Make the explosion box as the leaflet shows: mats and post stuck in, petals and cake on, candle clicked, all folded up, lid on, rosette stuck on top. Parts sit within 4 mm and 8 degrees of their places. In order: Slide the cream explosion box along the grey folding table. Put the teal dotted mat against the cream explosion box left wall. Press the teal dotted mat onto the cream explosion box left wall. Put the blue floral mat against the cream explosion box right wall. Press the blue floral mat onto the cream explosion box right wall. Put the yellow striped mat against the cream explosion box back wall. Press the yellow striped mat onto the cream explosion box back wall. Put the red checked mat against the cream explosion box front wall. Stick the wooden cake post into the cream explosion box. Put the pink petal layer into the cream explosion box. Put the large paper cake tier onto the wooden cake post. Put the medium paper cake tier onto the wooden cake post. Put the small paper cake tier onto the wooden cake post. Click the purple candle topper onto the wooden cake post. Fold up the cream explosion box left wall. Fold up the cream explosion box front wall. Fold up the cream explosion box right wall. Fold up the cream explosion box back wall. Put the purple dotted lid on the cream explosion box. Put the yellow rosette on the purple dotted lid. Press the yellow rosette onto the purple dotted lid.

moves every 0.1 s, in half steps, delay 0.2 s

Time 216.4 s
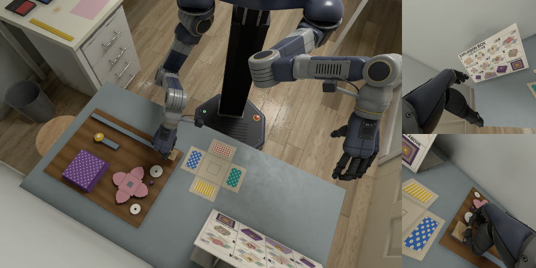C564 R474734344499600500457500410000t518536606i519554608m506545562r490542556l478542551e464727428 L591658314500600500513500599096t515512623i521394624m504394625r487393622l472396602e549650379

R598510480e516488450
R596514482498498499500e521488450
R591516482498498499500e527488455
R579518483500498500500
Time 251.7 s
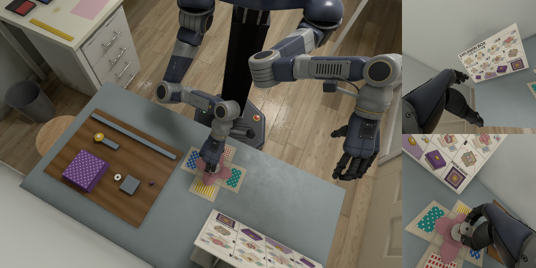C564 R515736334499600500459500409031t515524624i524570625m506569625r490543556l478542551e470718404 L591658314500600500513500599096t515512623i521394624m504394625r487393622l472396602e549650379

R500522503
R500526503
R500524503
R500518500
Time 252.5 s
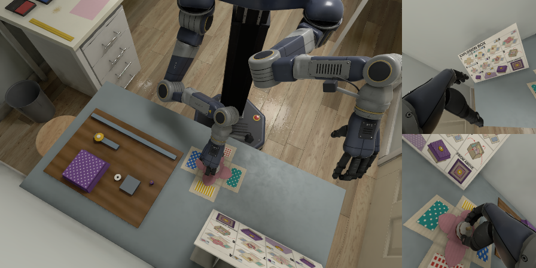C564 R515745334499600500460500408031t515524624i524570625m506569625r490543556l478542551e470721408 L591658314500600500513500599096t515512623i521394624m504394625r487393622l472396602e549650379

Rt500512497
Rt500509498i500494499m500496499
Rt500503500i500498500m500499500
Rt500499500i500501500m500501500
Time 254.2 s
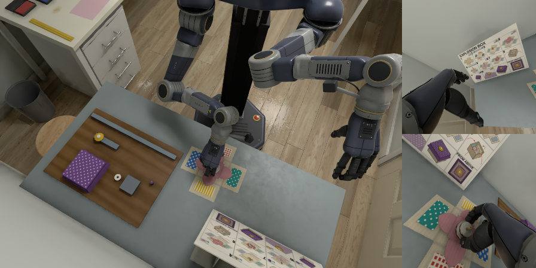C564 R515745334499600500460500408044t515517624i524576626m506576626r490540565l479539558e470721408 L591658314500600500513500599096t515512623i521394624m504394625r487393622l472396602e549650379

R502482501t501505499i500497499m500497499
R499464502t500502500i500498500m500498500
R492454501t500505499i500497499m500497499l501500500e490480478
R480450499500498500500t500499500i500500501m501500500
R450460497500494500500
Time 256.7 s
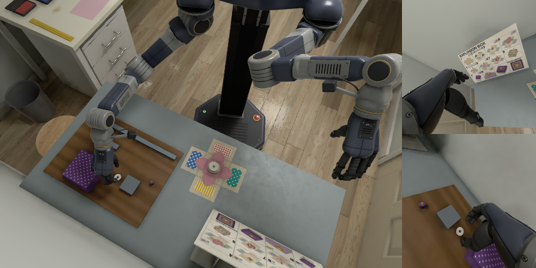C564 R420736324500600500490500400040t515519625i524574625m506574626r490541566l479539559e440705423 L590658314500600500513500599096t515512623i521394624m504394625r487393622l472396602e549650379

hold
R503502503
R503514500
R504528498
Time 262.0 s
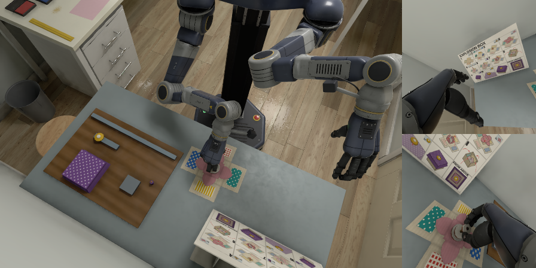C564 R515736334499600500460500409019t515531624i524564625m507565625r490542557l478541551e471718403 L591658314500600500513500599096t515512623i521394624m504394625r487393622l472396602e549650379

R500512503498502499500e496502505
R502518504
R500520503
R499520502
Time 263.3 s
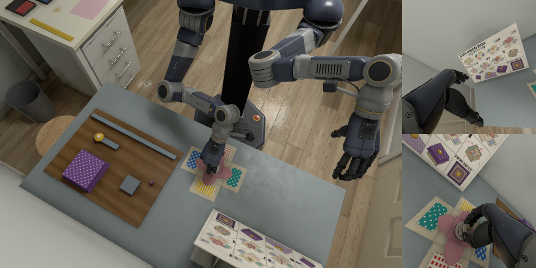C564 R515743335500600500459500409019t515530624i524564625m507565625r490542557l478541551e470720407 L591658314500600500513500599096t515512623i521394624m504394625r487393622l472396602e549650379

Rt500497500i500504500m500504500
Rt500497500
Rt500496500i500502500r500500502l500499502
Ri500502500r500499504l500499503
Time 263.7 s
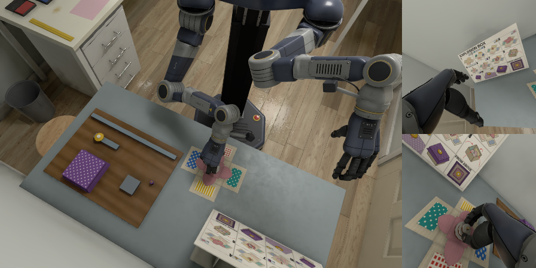C564 R515742335500600500459500409026t515527624i524568625m507569625r490542557l478541551e470720407 L591658314500600500513500599096t515512623i521394624m504394625r487393622l472396602e549650379

hold
Rt500499500r500499506l501499505
Rt500499500
Rr500499505l501499504
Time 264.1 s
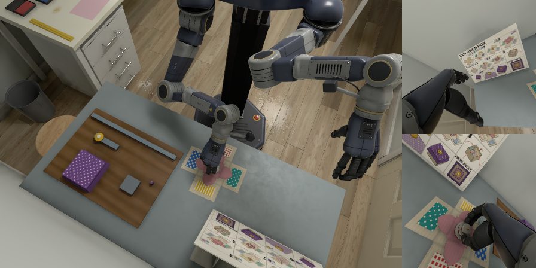C564 R515742335500600500459500409031t515524624i524570625m507570625r490541560l478540554e470720407 L591658314500600500513500599096t515512623i521394624m504394625r487393622l472396602e549650379

Rr500500502l500500502
hold
Rr500500501
hold
R500500503
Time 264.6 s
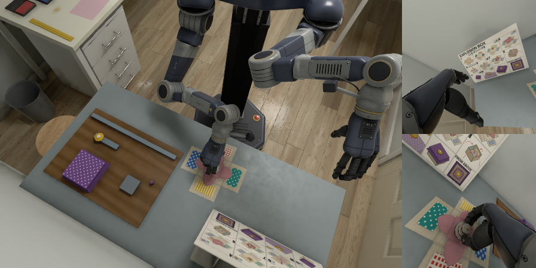C564 R515742335500600500459500409031t515524624i524570625m507570625r490540566l478539559e470720407 L591658314500600500513500599096t515512623i521394624m504394625r487393622l472396602e549650379

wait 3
R499482502t500502500i499499500m499499500
R496466502t501508499i499497500m499496499r500500498l501500499
R481456497500498500500t500502500i500499500m500498500r500500499l501500500
R462456492499494502500t501508499i500496500m500496499r500500498l500500499
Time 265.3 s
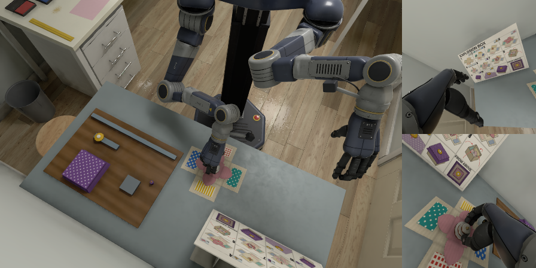C564 R515741335500600500459500409031t515524624i524570625m507570625r490540566l478539559e470720407 L591658314500600500513500599096t515512623i521394624m504394625r487393622l472396602e549650379

R435464484499490502500t500497500i501500500m500501500r500500501l500500501e458486509
R413472479497486500500i500501500e448488524
R400482476496486502500t499495501i500502500e449494536
R398488475496486502500e455496538
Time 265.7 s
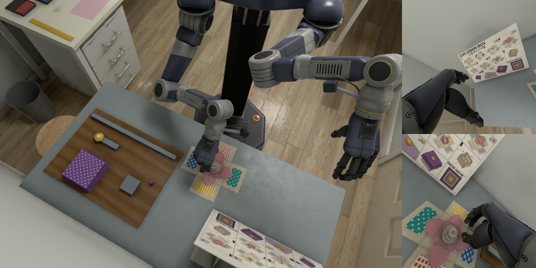C564 R507733333499600499463499407021t516530623i524567625m506566625r490540565l479539559e465717406 L591658314500600500513500599096t515512623i521394624m504394625r487393622l472396602e549650379

R400494476494484500500e461496537
R400496476494484500500
R400500476496486502500
R401504474496486502500
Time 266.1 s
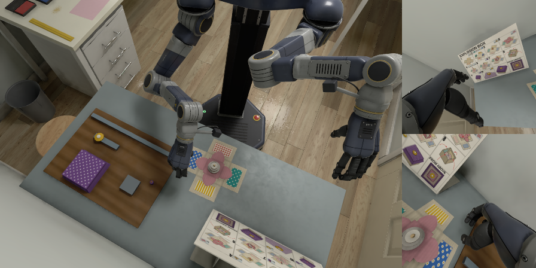C564 R485730327499600496474496404028t515525624i524569625m506568625r490540566l479539560e455716414 L591658314500600500513500599096t515512623i521394624m504394625r487393622l472396602e549650379

R407512477494486500500
R417518480494488500500e479490519
R441518487497492500500
R464518493499494502500
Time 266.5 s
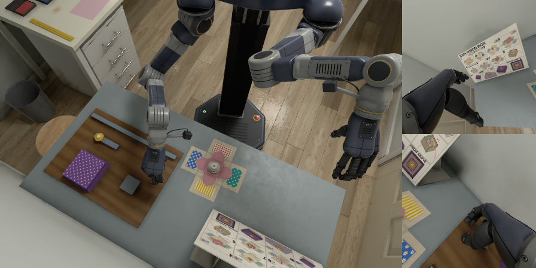C564 R463732321499600493485493401028t515525624i524569625m506568625r490540566l479539560e450715420 L591658314500600500513500599096t515512623i521394624m504394625r487393622l472396602e549650379

R486512498
hold
hold
hold
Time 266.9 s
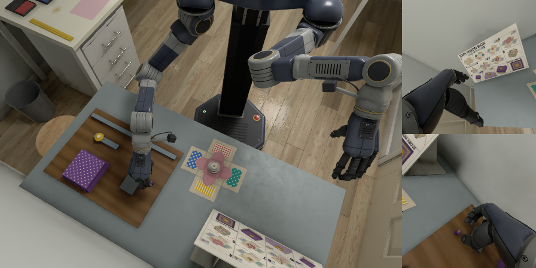C564 R453736319499600492490492401028t515525624i524569625m506568625r490540566l479539560e447714422 L590658314500600500513500599096t515512623i521394624m504394625r487393622l472396602e549650379

hold
hold
R504496501
hold
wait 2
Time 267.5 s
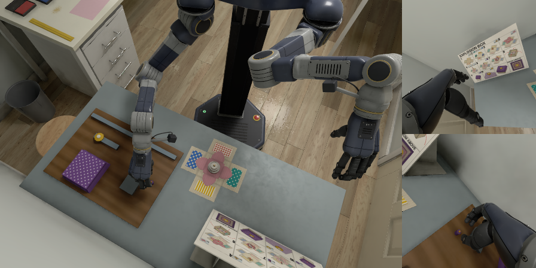C564 R453735319499600492490492401028t515525624i524569625m506568625r490540566l479539560e448714422 L590658314500600500513500599096t515512623i521394624m504394625r487393622l472396602e549650379

R503516503
R503532503
R503536503498500499500
R503534503
R502532501
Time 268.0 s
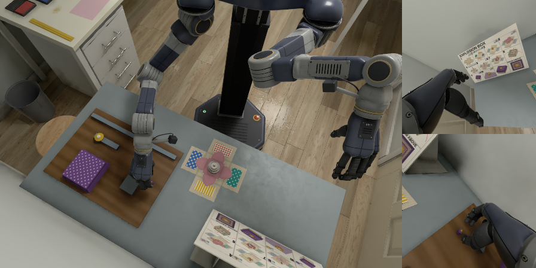C564 R454739319499600492490492401028t515525624i524569625m506568625r490540566l479539560e449715423 L591658314500600500513500599096t515512623i521394624m504394625r487393622l472396602e549650379

R503526500
R503514503
hold
hold
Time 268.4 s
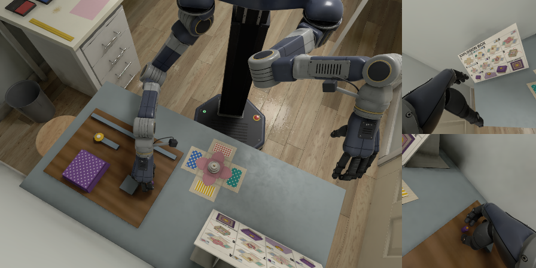C564 R454746319500600491490491401028t515525624i524569625m506568625r490540566l479539560e451718425 L590658314500600500513500599096t515512623i521394624m504394625r487393622l472396602e549650379

hold
Rt500505500i500496500m500497500
Rt500506500m500496500
Rt500506500i500495500m500496500
Rt500505500i500495500m500496500
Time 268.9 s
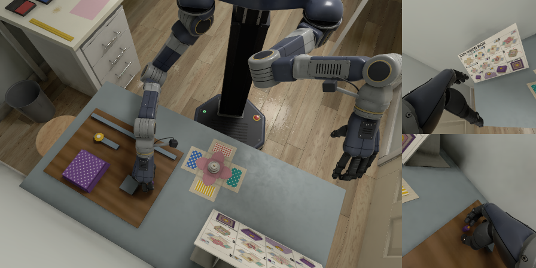C564 R454747319500600491490491401027t515526624i524568625m506567625r490540566l479539560e451718425 L591658314500600500513500599096t515512623i521394624m504394625r487393622l472396602e549650379

Rt500504500i500495500m500496500
Rt500505500i500495500m500496500
R502498501t500505500i500495500m500496500
Rt500505500i500495500m500496500
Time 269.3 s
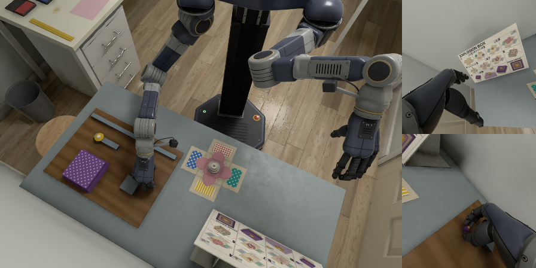C564 R454747319500600491490491401014t515533625i524561625m506562625r490540566l479539560e451718425 L591658314500600500513500599096t515512623i521394624m504394625r487393622l472396602e549650379

Rt500500499i500499500m500496500
Rt500505498i499497499m500499499
Rt501513496i499494498m500496498r500500498l500500498
Rt502517494i499493497m500495497r500500497l501500497
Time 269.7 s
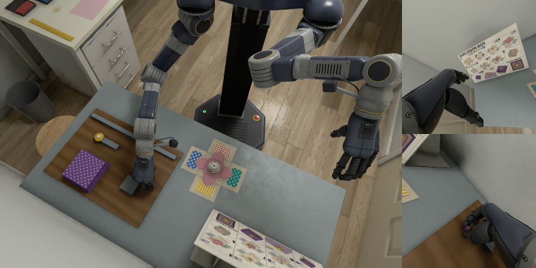C564 R454747319500600491490491401008t515536625i524558626m506558626r490540566l479539560e451718425 L591658314500600500513500599096t515512623i521394624m504394625r487393622l472396602e549650379

R502496501t502515495
R503482503i498493497m500493497r500500497l501501497
R507466504499498502500t501512496r500500497
R526458506499494502500l500500498e488486493
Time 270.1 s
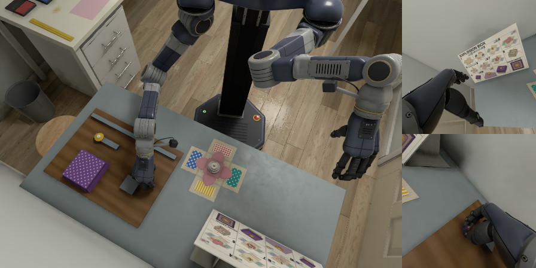C564 R454747319500600491490491401004t515538624i524557625m506559625r490540564l479539557e451718425 L590658314500600500513500599096t515512623i521394624m504394625r487393622l472396602e549650379

R549456513500490500500r500500497l500500498
R571460521500484500500
R590468526500480500500r500501497l500501498
R596476529500480500500
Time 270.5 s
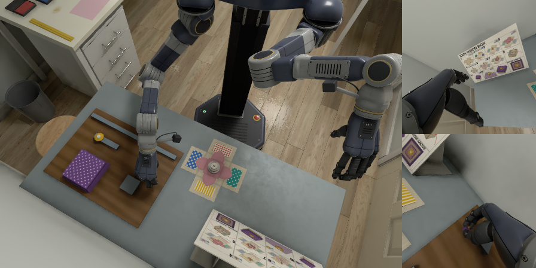C564 R459739320499600491494491401005t515538624i524557625m506559625r490540560l479540554e450716424 L590658314500600500513500599096t515512623i521394624m504394625r487393622l472396602e549650379

R597480527500480500500t502515495i498492498m499492497r500501498l500501498e507502488
R597484527503478500500t502517494i498491497m499491496r500501498
R596488529503478500500t502518493
R599492528500478500500t502519493i498490496r500501499
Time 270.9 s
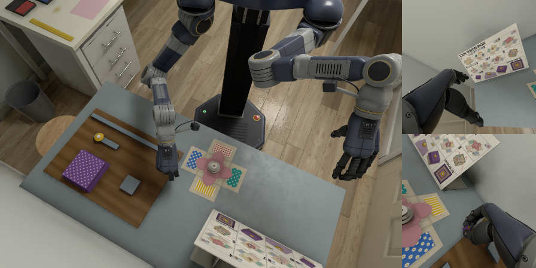C564 R480733325501600490509490401005t515538624i524557625m506558625r490541558l478541552e452718423 L591658314500600500513500599096t515512623i521394624m504394625r487393622l472396602e549650379

R599496528498478499500r499502499
R593502526500480500500t502518493e515502482
R582508524500482500500e513500482
R558514518500486500500
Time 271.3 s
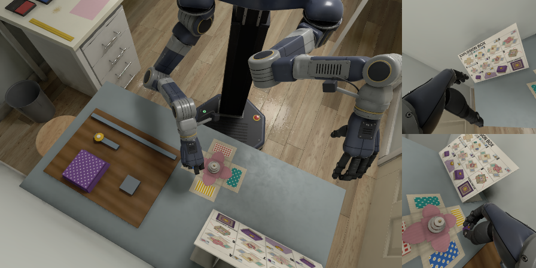C564 R501731331502600491525491404004t515539624i524557625m506558625r490542556l478541551e456719419 L591658314500600500513500599096t515512623i521394624m504394625r487393622l472396602e549650379

R535516511501492498500
R516510506
hold
hold
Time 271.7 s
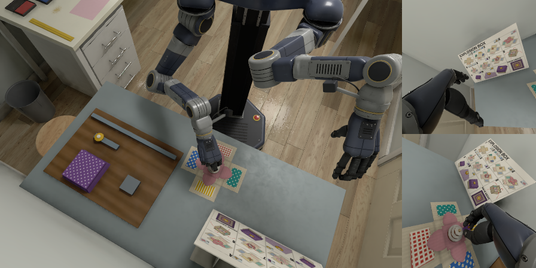C564 R514734335503600492535491407004t515539624i524557625m506558625r490543556l478541551e458720417 L591658314500600500513500599096t515512623i521394624m504394625r487393622l472396602e549650379

hold
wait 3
R499498502
hold
hold
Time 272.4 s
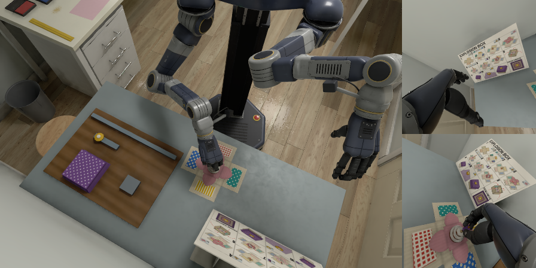C564 R515735335503600492535491407004t515539624i524557625m506558625r490543556l478541551e458720417 L591658314500600500513500599096t515512623i521394624m504394625r487393622l472396602e549650379

hold
R503508503
R505516504499500502500
R505518504
R503516503
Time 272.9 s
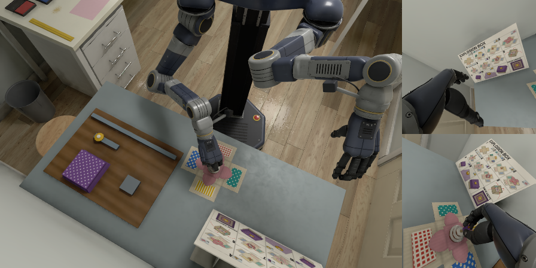C564 R515735335503600492535491407004t515539624i524557625m506558625r490543556l478541551e459720418 L591658314500600500513500599096t515512623i521394624m504394625r487393622l472396602e549650379

R502514501
R500514503
R500516503
R500520503
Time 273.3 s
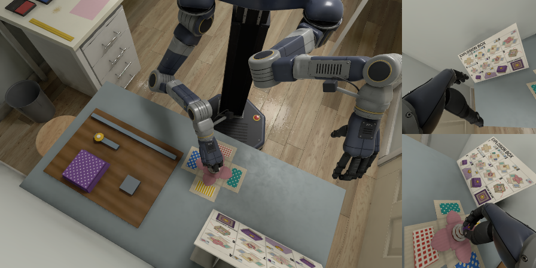C564 R515739335503600491535491407004t515539624i524556625m506558625r490543556l478541551e460722420 L591658314500600500513500599096t515512623i521394624m504394625r487393622l472396602e549650379

R502520501
R502516501
R502508501
R502496501
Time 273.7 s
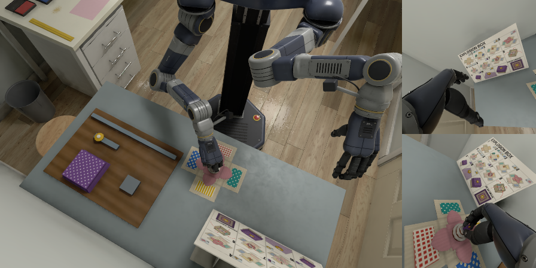C564 R515739335503599490535490407003t515539624i524556625m505558624r490543556l478541551e460723421 L591658314500600500513500599096t515512623i521394624m504394625r487393622l472396602e549650379

R502482501
R500470503
R502464504
R502470504
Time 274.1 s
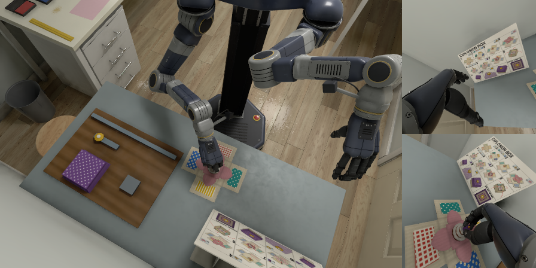C564 R515738335503600492535491407004t515539624i524557625m505558625r490543556l478541551e460722419 L591658313500600500513500599096t515512623i521394624m504394625r487393622l472396602e549650379

R502482501
R502492501
hold
hold
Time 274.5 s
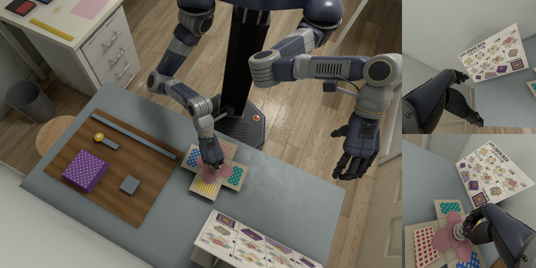C564 R515732335503600491535491407004t515539624i524557625m505558625r490543556l478541551e459720416 L591658314500600500513500599096t515512623i521394624m504394625r487393622l472396602e549650379

hold
R500484497500502500500e492486485
R499468492500506500500
R501448483500510500500
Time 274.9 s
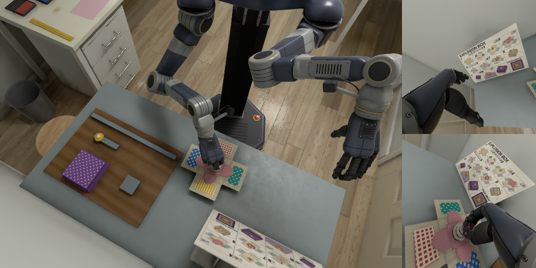C564 R515732335503600492535491407004t515539624i524557625m505558625r490543556l478541551e459720416 L591658314500600500513500599096t515512623i521394624m504394625r487393622l472396602e549650379

R501434477500514500500
R500426472500516500500
R500422469500518500500
R500420469499520502500e507438436
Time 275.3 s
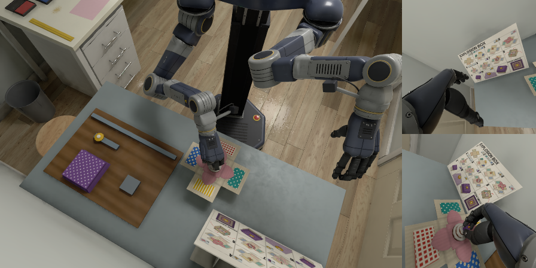C564 R515720331502600491527491404004t515539624i524557625m505558625r490543556l478541551e457713407 L591658314500600500513500599096t515512623i521394624m504394625r487393622l472396602e549650379

R500420469499520502500e509436440
R501422467500520500500e515438445
R501422467500520500500e520438449
R501426467500518500500e520438454
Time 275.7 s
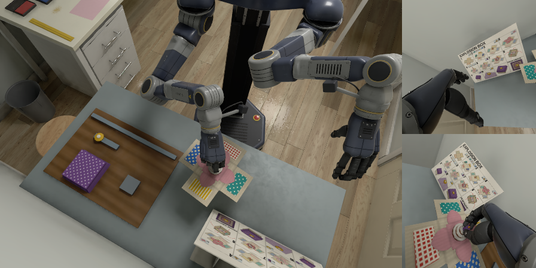C564 R515703323501600491513491401004t515539624i524557625m505558625r490543556l478541551e459701394 L591658314500600500513500599096t515512623i521394624m504394625r487393622l472396602e549650379

R500432469500518500500
R499450476499516502500
R502468486497510500500
R501486496
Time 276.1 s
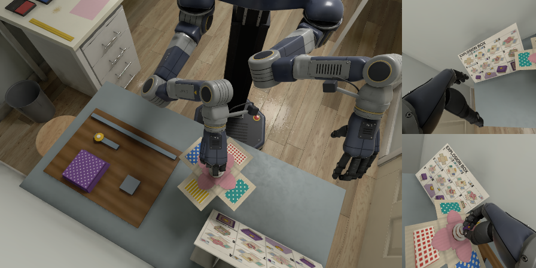C564 R514687316500600492498492400004t515539624i524557625m505558625r490543556l478541551e463687383 L591658314500600500513500599096t515512623i521394624m504394625r487393622l472396602e549650379

R500496500500502500500
R499500502
hold
hold
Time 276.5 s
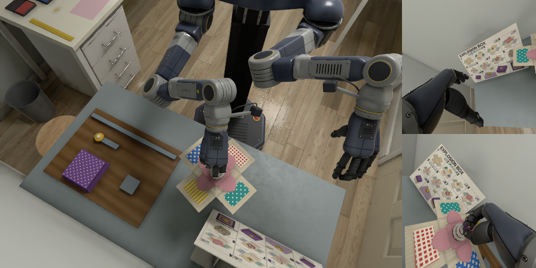C564 R514685314499600491495491401004t515539624i524557625m505558625r490543556l478541551e465684381 L591658314500600500513500599096t515512623i521394624m504394625r487393622l472396602e549650379

hold
hold
B497502498
B488507491
R503496505 B476514482
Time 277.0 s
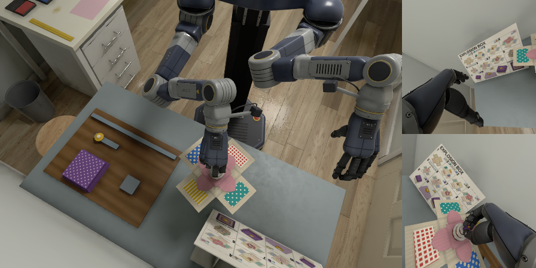C564 R514685314499600491495491401004t515539624i524557625m505558625r490543556l478541551e465684381 L591658314500600500513500599096t515512623i521394624m504394625r487393622l472396602e549650379

B464522473
B456527467
B451530464
B450531463
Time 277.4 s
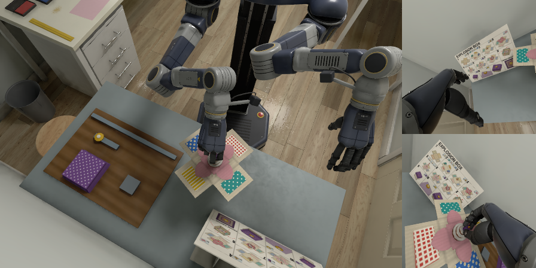C564 R513685327499600492489492401004t515539624i524557625m505558625r490543556l478541551e468684394 L590658322500600501519499598096t515512623i521394624m504394625r487393622l472396602e552650388

B453529464
B460525469
B469519477
B481512485
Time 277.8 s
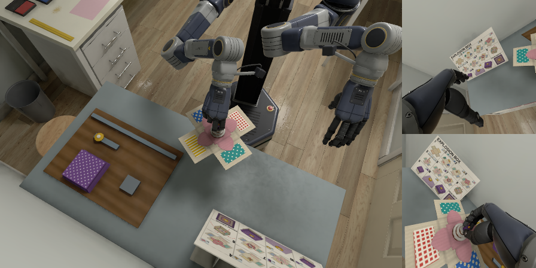C564 R516684352498600491478491403004t515539624i524557625m505558625r490543556l478541551e478684423 L591658338500600500530500595096t515512623i521394624m504394625r487393622l472396602e560650407

hold
hold
hold
hold
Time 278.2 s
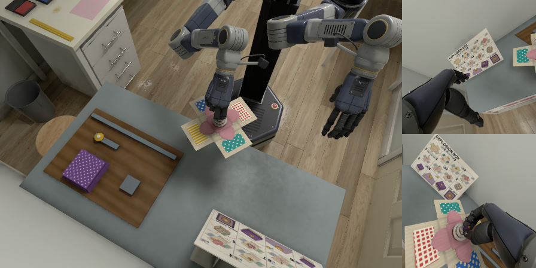C564 R518685359497600491474491404004t515539624i524557625m505558625r490543556l478541551e483684435 L592658343500600500533500594096t515512623i521394624m504394625r487393622l472396602e565650415

hold
hold
hold
hold
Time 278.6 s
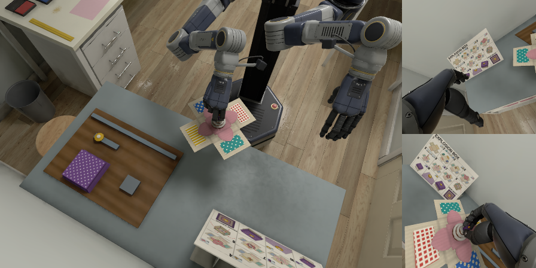C564 R517685359497600492474491404004t515539624i524557625m505558625r490543556l478541551e483684435 L591658343500600500533500594096t515512623i521394624m504394625r487393622l472396602e564650415

Rm500491495
hold
hold
hold
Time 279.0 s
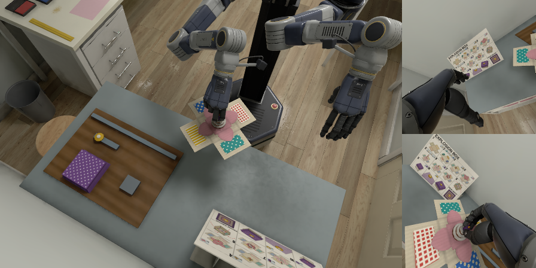C564 R517685359497600492474491404004t515539624i524557625m505558625r490543556l478541551e483684435 L591658342500600500533500594096t515512623i521394624m504394625r487393622l472396602e564650415

hold
hold
R502502501 L502502501
R502510501e500510500 L502510501e501512498
R500522503e500524500 L500522503e501524498
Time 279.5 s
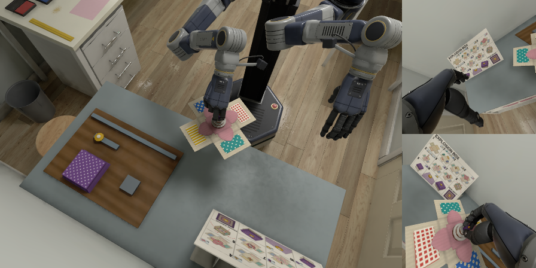C564 R517685359497600492474491404004t515539624i524557625m505558624r490543556l478541551e483684435 L592658343500600500533500594096t515512623i521394624m504394625r487393622l472396602e564650415

R500534503e501536498 L500534503e501536498
R502544501e500544500 L502544501e501546498
R502552501e502552501 L502554501e498552499
R500546503e502548501 L503548503e498548499
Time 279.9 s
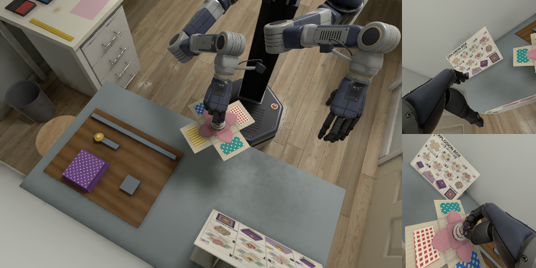C564 R517690359497600492474491404004t515539624i524557625m505558624r490543556l478541551e483689435 L591663343500600500533500594096t515512623i521394624m504394625r487393622l472396602e564655415

R503538503e500540500 L502540504e501542498
R503536503e500538500 L502538504e501542498
R500538503e500540500 L502538501e501540498
R500540503e500542500 L502538501e501540498
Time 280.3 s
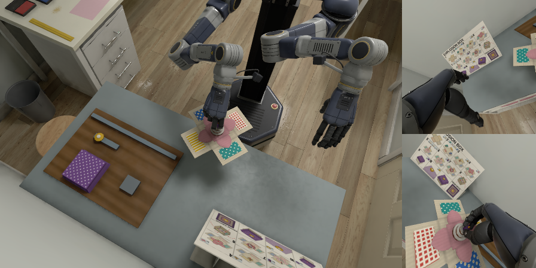C564 R517701359497600492474491404004t515539624i524557625m505558624r490543556l478541551e483699435 L592674343500600500533500594096t515512623i521394624m504394625r487393622l472396602e564665415

R502540501e501542498 L502538501e501542498
R502540501e501542498 L502540501e501544498
R502540501e501542498 L503544503e501546498
R502540501e500542500 L502542504e501544498
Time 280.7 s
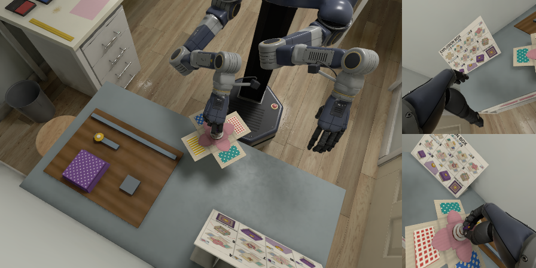C564 R517710359497600492474491404004t515539624i524557625m505558624r490543556l478541551e483708435 L591683343500600500533500594096t515512623i521394624m504394625r487393622l472396602e564674415

R502540501e500542500 L500540503e501542498
R500536503e501538498 L502536501e501540498
R500524503e501530496 L502526501e503532497
R502510501
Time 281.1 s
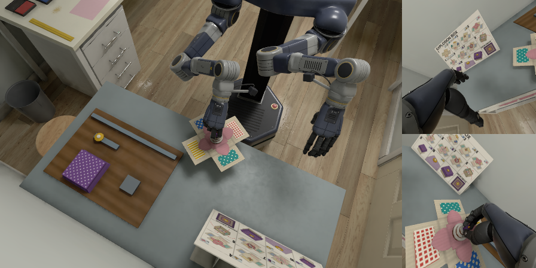C564 R517719359497600492474491404004t515539624i524557625m505558624r490543556l478541551e483717435 L592692343500600500533500594096t515512623i521394624m504394625r487393622l472396602e564684415

hold
hold
L500502503
hold
